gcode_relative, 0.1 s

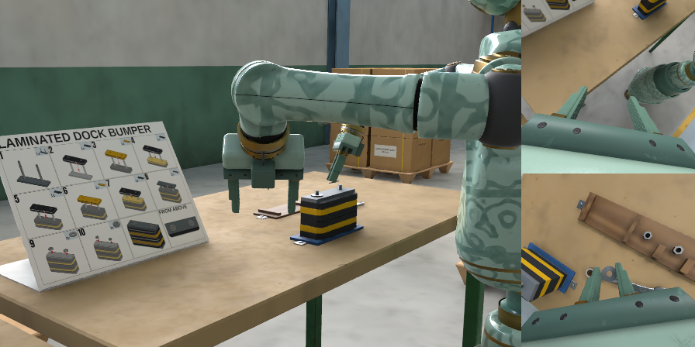R 516 -263 97, 28 29 -91, 45 -88 -15, 26. L 374 495 193, 23 -52 -82, -91 -41 -1, 72. Base. Camera -14 1343 403, 41 -89 -17, -91 -42 0

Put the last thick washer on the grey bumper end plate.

T1 G91 G1 X-9.3 Y21.9 Z7.1 A-0.1 B-2.0 C2.8 S0.0
